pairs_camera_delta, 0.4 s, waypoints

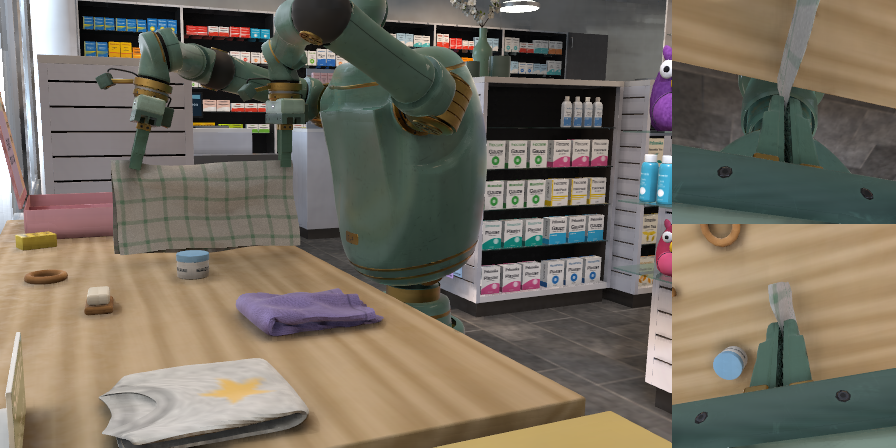R -368 -112 1231, -23 97 4, -36 -12 93, 2. L -102 -125 1335, -1 99 15, -38 -14 91, 3. Base. Camera 267, 1 -99 -15

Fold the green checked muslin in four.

R: position x=-3 y=+7 z=+7 grip=-2 | L: position x=-3 y=+7 z=+8 rotation rx=+0.0 ry=+0.1 rz=-0.1 grip=+2 | base forward=+0 left=+0 turn_left=+0.0
